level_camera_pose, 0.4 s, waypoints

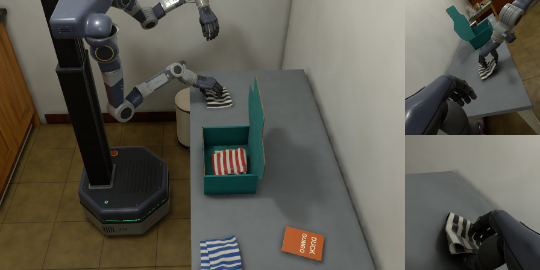R 46 1217 1553, 34 94 2, 94 -34 7, 31, tips 15 24 124, 21 70 125, 4 70 125, -12 71 122, -28 73 109. L 16 1072 1846, 6 98 -17, -36 18 92, 41, tips 14 -18 124, 21 -75 125, 4 -75 125, -13 -76 122, -28 -78 109. Base. Camera 2044, 0 69 72, 100 0 0
R511804638534594502594466507031t500500500i500500500m500500500r500500500l500500500 L504768711506598483464518592041t500500500i500500500m500500500r500500500l500500500 B500500500

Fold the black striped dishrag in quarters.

R507802638530595504595470511033t500499500i500501500m500501500r500501500l500501500 Li500502500r500501500
